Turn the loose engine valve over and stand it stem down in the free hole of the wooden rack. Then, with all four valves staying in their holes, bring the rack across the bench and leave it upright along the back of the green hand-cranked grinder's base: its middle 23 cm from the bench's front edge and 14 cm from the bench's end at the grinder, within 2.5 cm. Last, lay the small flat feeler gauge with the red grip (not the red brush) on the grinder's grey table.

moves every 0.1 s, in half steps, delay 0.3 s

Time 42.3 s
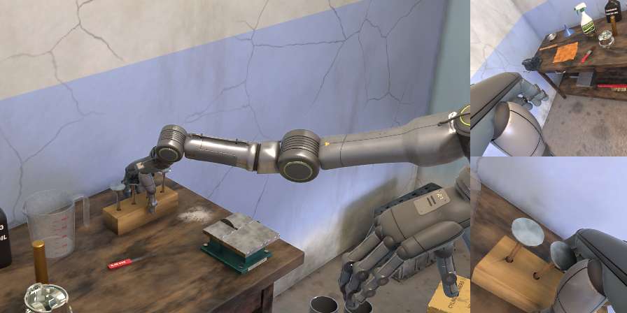C527 R444751666499600500431500572079t518508648i525604649m505604649r485605645l468607630e549695635 L560642436500600500600500501114t518513647i525376648m505376649r485375645l467377622e664588396

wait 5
Rt500503500i500498500m500497500r500497500l500497500
Rt500506500i500494500m500493500r500493500l500494500
Rt500510500i500491500m500490500r500490500l500492500
Rt500511500i500490500m500489500r500489500l500491500
R506498499t500501500i500500499m500500499r500499500l500498500
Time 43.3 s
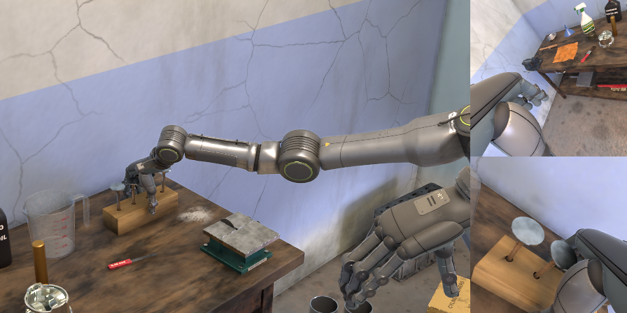C527 R444751666499600500431500572078t518508648i525603650m505604649r485604645l468606630e549695635 L560642436500600500600500501114t518513647i525376648m505376649r485375645l467377622e664588396

Rt501515498i500495499m500499499r500498500
Rt502529496i500489499m500495499r500497499
Rt502534494i499483499m500491499
Rt502532494r500495499
Rt501535492i499479497m500487498l500496500
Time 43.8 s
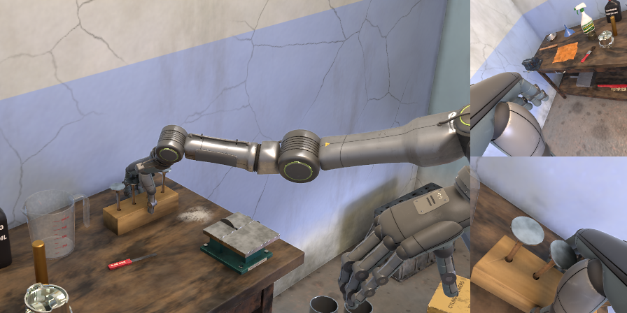C527 R444751666499600500431500572067t518514648i525598649m505599649r485598645l468597630e549695635 L560642436500600500600500501114t518513647i525376648m505376649r485375645l467377622e664588396

hold
Ri500479497m501487498
hold
hold
R506492499502500498500
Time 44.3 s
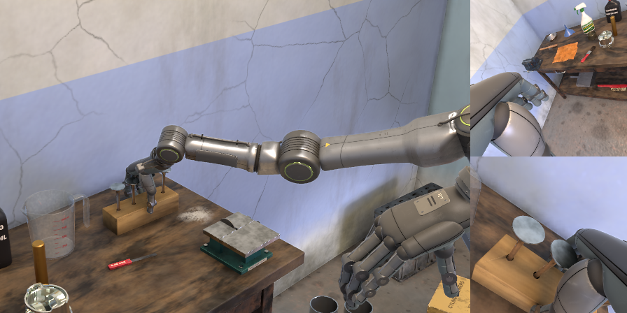C527 R444751666499600500431500572064t519516648i524598649m504598649r485598644l468595630e549696635 L560642436500600500600500501114t518513647i525376648m505376649r485375645l467377622e664588396

R508486497
R521480492
R533474487
R552472481502498500500
R564472476
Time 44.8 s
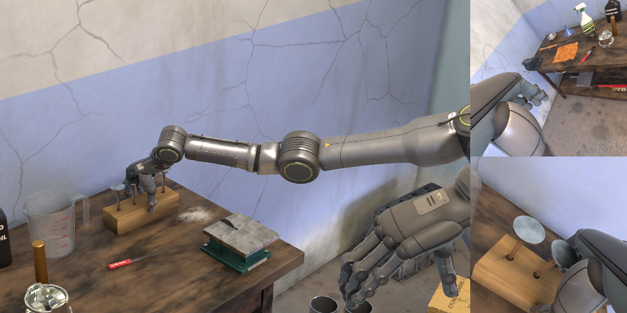C527 R445751666500600500431500572064t519516648i525598649m505598649r485598644l467594630e549696635 L560642436500600500600500501114t518513647i525376648m505376649r485375645l467377622e664588396

R575472469500496500500
R582476463t499535492r501495500l500499500
R586480461
R588486460
R590490460500498500500
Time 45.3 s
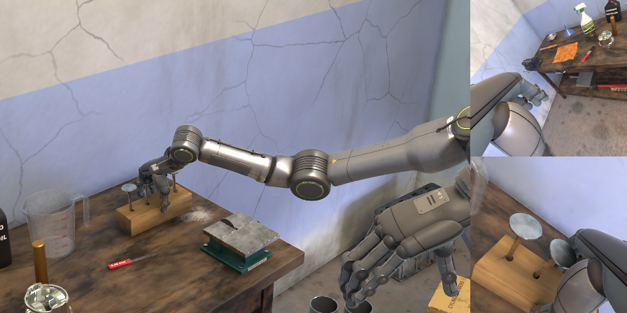C527 R456748662500600501430499572064t519516648i525597649m505598649r485598644l467594630e558711640 L560642436500600500600500501114t518513647i525376648m505376649r485375645l467377622e664588396

R588490460
R588490460498496498500
R588490460
R580494459
R569498464498498500500
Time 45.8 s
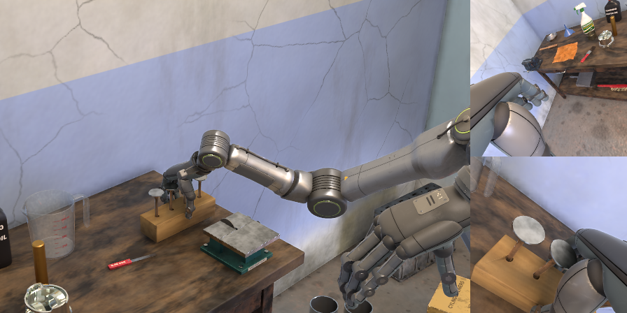C527 R473747654499600502429498571064t518516648i525597649m505598649r485598645l467593630e570726643 L560642436500600500600500501114t518513647i525376648m505376649r485375645l467377622e664588396

R551502470
R532506483
R515506491
R506506497
hold
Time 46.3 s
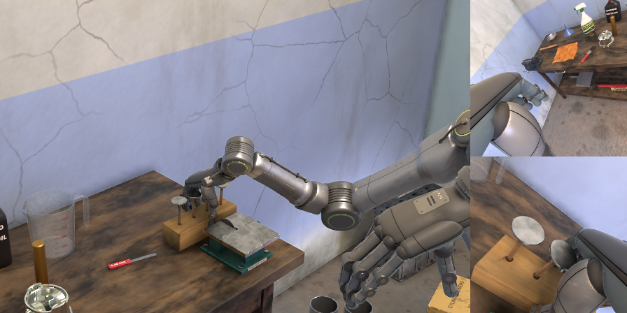C527 R487749647500600501428499570064t518516648i525597649m505598649r485598645l467593630e580736644 L560642436500600500600500501114t518513647i525376648m505376649r485375645l467377622e663588396

hold
hold
R504492498
hold
hold
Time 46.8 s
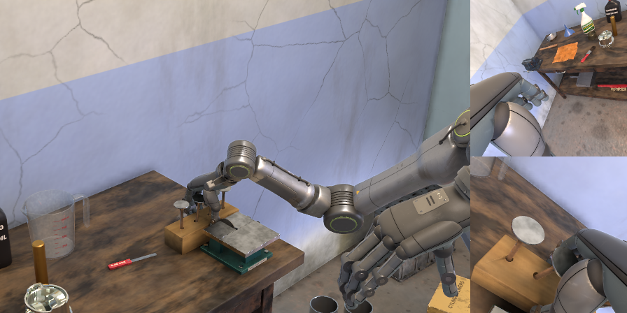C527 R488751646500600500428500570064t518516648i525597649m505598649r485598645l467593630e582737643 L560642436500600500600500501114t518513647i525376648m505376649r485375645l467377622e663588396

hold
R502498500t500527495i500485498m500490498r500496500
R502498502t500509500i500495500m500497500r500499500
R500496502t500499500i500501500m500501500r500501500
R500496504l500501500
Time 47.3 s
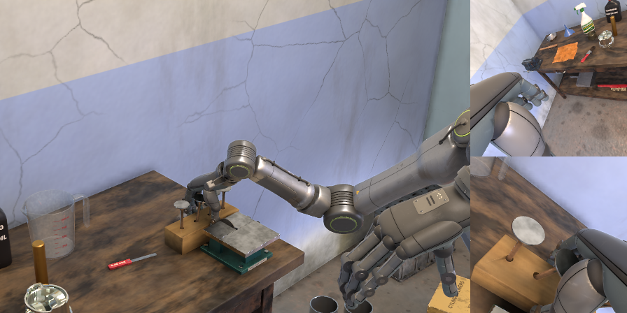C527 R488751646500600500428500570064t518516648i525597649m505598649r485598645l467593630e582737643 L560642436500600500600500501114t518513647i525376648m505376649r485375645l467377622e663588396

Ri500501500m500501500r500501500l500502500
R500498504t499500500i500501500m500501500r500502500
R500490504t500499500i500503500m500503500r500504500l500504500
R502480502t500494500i500506500m500506500r500506500l500509500
R502462502502500502500i500504500m500504500r500504500l500509500
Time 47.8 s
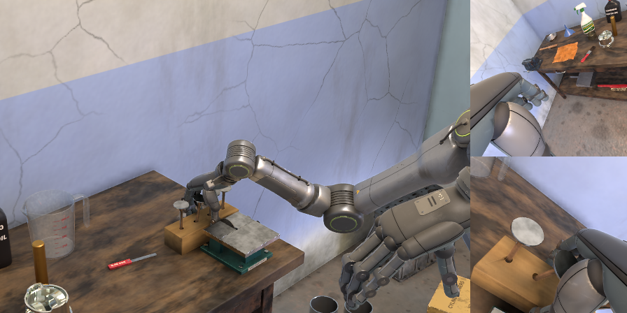C527 R487751646500600500428500570069t518513648i525599649m505599650r485599645l467594630e581737643 L560642435500600500600500501114t518513647i525376648m505376649r485375645l467377622e663588396

R504444500504500502500m500501500r500501500l500506500
R504428500507500507500t500500499i500499500r500499500
R504416498509500509500t500502500i500498500
R506410497513500513500m500499500r500499500
R509410495515500515500
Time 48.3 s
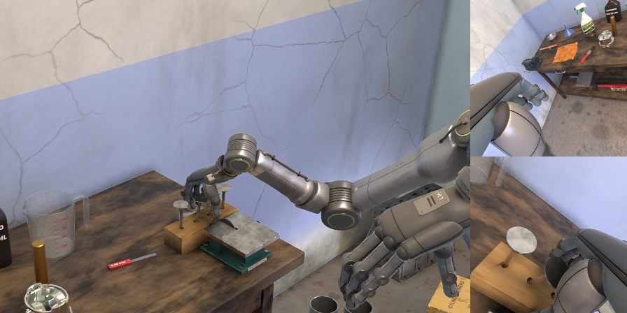C527 R487745647499600502428498570079t518507648i525604649m505604650r485604645l467605630e580735644 L560642436500600500600500501114t518513647i525376648m505376649r485375645l467377622e663588396

R509424495515500513500
R506442497511500511500
R504466498
hold
hold
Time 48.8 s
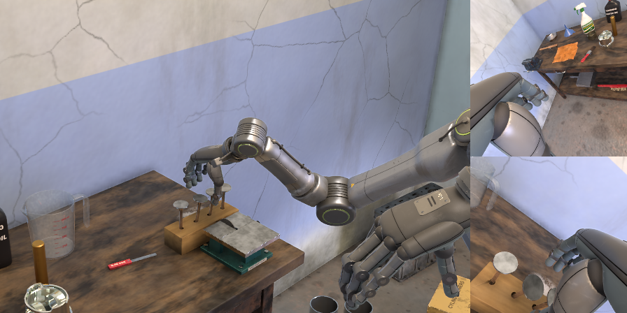C527 R488728646490599511429485569076t518509648i525602649m505603650r485603645l467605630e576732644 L560642435500600500600500501114t518513647i525376648m505376649r485375645l467377622e663588396

R502498502
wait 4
R500498502
hold
R500498502
hold
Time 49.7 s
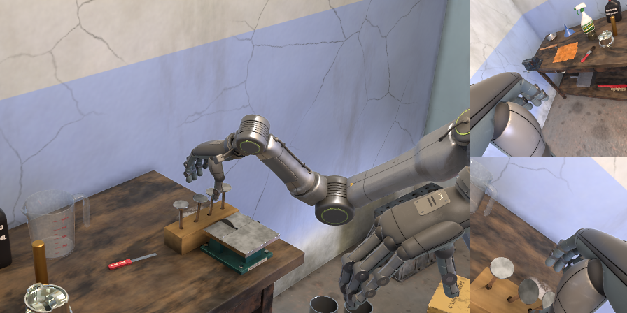C527 R488725646488599512429483569076t518509648i525602649m505603650r485603645l467605630e575731643 L560642435500600500600500501114t518513647i525376648m505376649r485375645l467377622e663588396

hold
Ri500501500m500499499
Rt500495501i498507501m500486495r500492498l500498500
Rt500487500i496514500m501464478r500467487l503478501
Rt500482499i494518499m502457457r502448460l507449484
Rt500484498i495513498m502467453r503457442l508446457
Ri497507498m502485467r502480451l505469443
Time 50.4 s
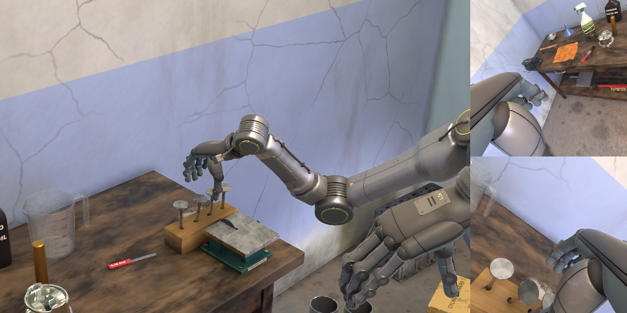C527 R487725646488599512429483569076t518506649i524607650m505593646r485598644l467603631e575731643 L560642435500600500600500501114t518513647i525376648m505376649r485375645l467377622e663588396

Rl501492462
Rm500499492l500501486
Ri500501500m500500495r500500498l501499497
Rl501500498
Rl501500498
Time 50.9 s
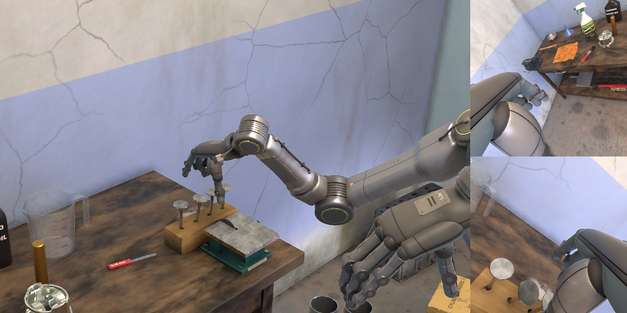C527 R487725646488599512429483569082t518487647i518623648m507551593r488547580l475545575e575731643 L560642435500600500600500501114t518513647i525376648m505376649r485375645l467377622e663588396

R494496495498502502500t500503501i500491502l500501497
R483492486496504502500t500507501i500488501
R460490470490510503500t500510501i500490501l500501498
R436488454486514505500t500510500i500492500
R415492438481518506500t500510500i500492500
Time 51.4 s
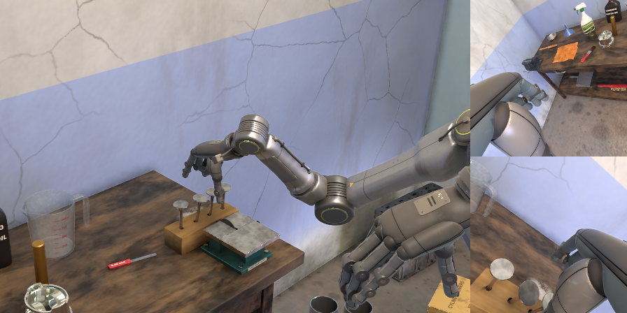C527 R487725646488599512430483569078t518489647i518618649m507551589r488547579l475546572e575731643 L560642436500600500600500501114t518513647i525376648m505376649r485375645l467377622e663588396

R404500427481518506500t500510500i500490500
R400510425483518507500t500510500i500490495
R400520425485516507500t500510496i500490489
R402532425486514505500t500511489i500490484
R406544427486512505500t500510484i501491485
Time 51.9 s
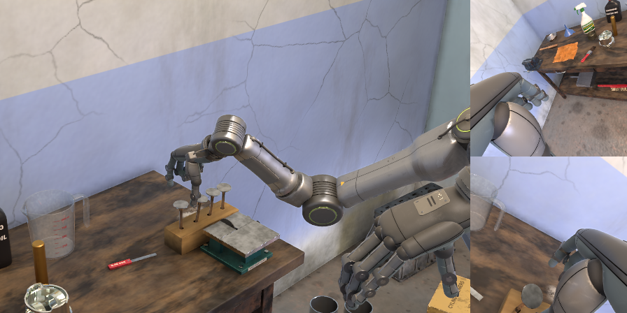C527 R472724635486599503438489577054t518505648i518603649m507551589r488547579l475546571e565725633 L560642435500600500600500501114t518513647i525376648m505376649r485375645l467377622e663588397

R410556432488510505500t501508484i502491491
R415570436488510505500t501508490i501491497
R427582443490508503500t501509496i500495500
R440596454492508503500t501510499i500495500
R459594468494506503500i501496500
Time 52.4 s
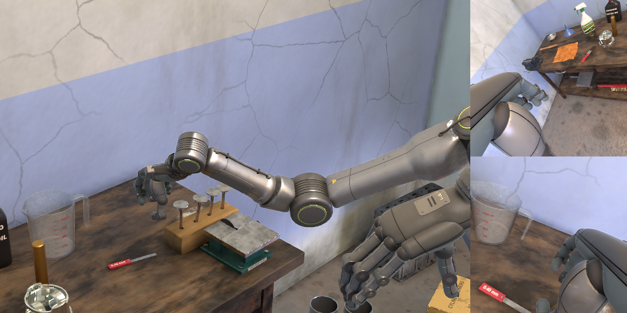C527 R452732620484599494445496584029t519522630i520586630m507551589r488547579l475546571e555716617 L560642435500600500600500501114t518513647i525376648m505376649r485375645l467377622e663588396

R476582482
R489556491t500498499i501494498m500500499r500501499l500500499
R498532498t500496500i500499500m500501500l501500500
Rt500501500
Rt500503499i500498499m500501500
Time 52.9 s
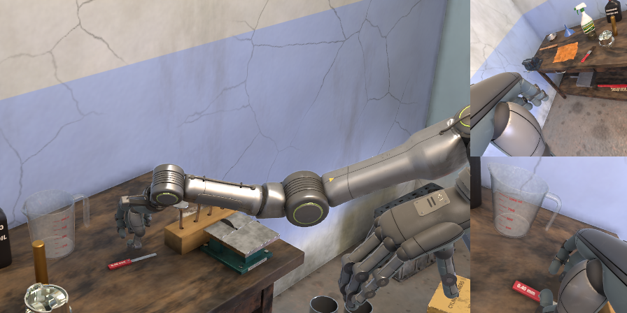C527 R441750611483598490449500586014t520533628i521578630m507551589r488547579l475546571e550709607 L560642435500600500600500501114t518513647i525376648m505376649r485375645l467377622e664588396

Rt500509497i501492497m500500496r500500497l500501497
R502498502t500501500i499501500m500499500r500500501l500500501
Rm500500501r500500501l500500501
Ri499505502
hold
